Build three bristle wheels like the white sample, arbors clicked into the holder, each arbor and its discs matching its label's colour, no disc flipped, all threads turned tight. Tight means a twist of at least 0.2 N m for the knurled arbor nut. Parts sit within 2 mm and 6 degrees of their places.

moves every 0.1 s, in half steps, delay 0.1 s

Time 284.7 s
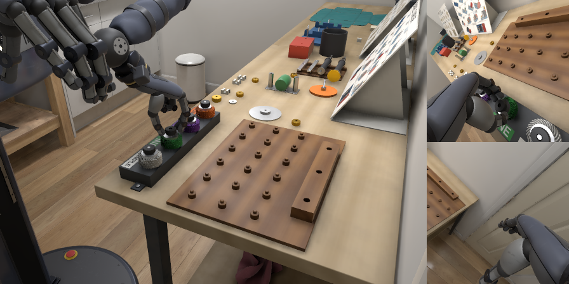C531 R458535344500600500596500471096t515488623i521606624m504606625r487607622l472604602e382523301 L477598432500600500414500449026t515474624i524433626m506433626r490460566l479461559e488524487

L499500502500526500500t500494498i499504499
L500500500499558502500t501482494i498509497m500508496r500500498l500500498
L500500500499590502500t502472490i498514495m500513494r500500497
L499498502500604500500t502472489i498514495m500514494r500500497l501500497
L499498502498606499500t502471489i498515495m499514494r500500497
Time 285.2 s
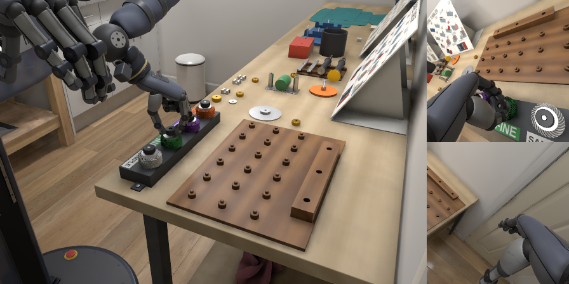C531 R458535344500600500596500471096t515488623i521606624m504606625r487607622l472604602e382523301 L477598432499600500401499489017t516470624i523438625m506437625r490460564l479461558e487518494

L502498501500608500500t501472489i498514495m499514494r500500497l501500498e474474609
L502498501500608500500t501474490i498513495m499513494r500500497l500500498e467466599
L502498501500608500500t500477491i498511496m500511495r500500497l500500498
L502498501498602501500t500480493i498509497m500509496l500500498e468446547
L502498499498572501500t499483495i498508498m501508497r500499497l500499498
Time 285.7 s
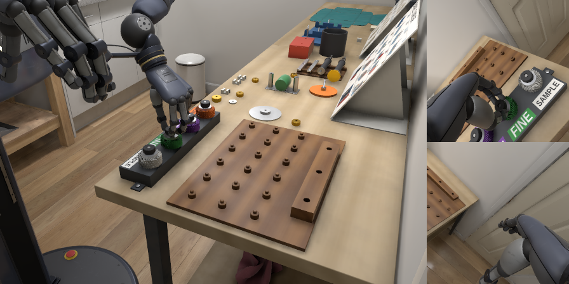C531 R458534344500600500596500471096t515488623i521606624m504606625r487607622l472604602e382523301 L476598433500600501436499577016t516470624i524439625m505438625r490460560l479460554e481510519

L502498499498540499500t499484495l500499498
L502498499500524500500t499484495m500507497
L502498499500520500500t499485496i499507498r499499499l500499499
L502498499500522500500t498487496i499506498m500506498
L502498499500522500500r500499499l500499499
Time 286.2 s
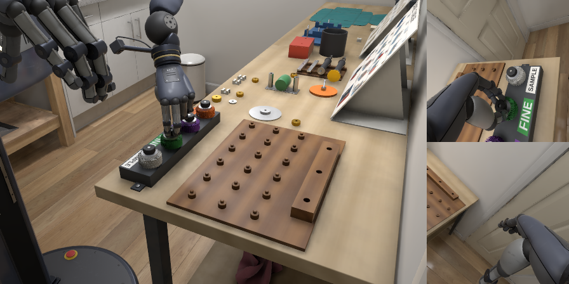C531 R458535344500600500596500471096t515488623i521606624m504606625r487607622l472604602e382523301 L476598433500600500474500597017t516471624i524439626m506438625r490459557l478459552e478500518

L502500501500522500500t498487496m500505498r500498499e496474478
L502500501500522500500e497488489
L502498501501522502500t499485496m500506498e499496496
L502498499502520501500t499483495i499507497m500507497e502504501
L502500499500522500500i498508497m500508497
